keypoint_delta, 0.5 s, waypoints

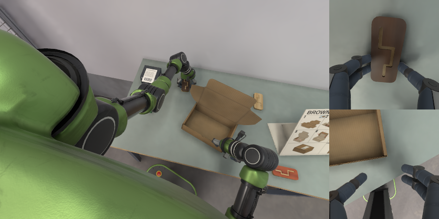R 282 710 156, 18 98 13, 79 -6 -61, 66, tips 0 -42 141, 12 41 142, -12 41 143. L 142 840 624, -1 100 1, 99 1 -12, 49, tips 0 34 145, 12 -31 147, -12 -31 146. Base. Camera 856, 0 89 46, 100 0 0

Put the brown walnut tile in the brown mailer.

R500500500496500503504499498t500500500i500500500m500500500 L500463501483500502515500498t500466488i500527491m500527492 B500500500
